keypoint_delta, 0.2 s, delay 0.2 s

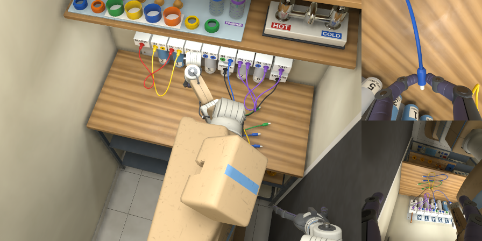R 309 1086 201, 2 87 48, -100 0 4, 126, tips 0 -74 146, 0 74 147. L -24 1469 904, -4 100 6, -85 -1 -53, 9, tips 0 13 145, 0 -12 145. Base. Camera 1622, -5 90 43, 100 6 0

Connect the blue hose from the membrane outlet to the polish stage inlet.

R500500500500500500500500500t500500500 L527453541515499521506499489t500477488i500534480 B500500500
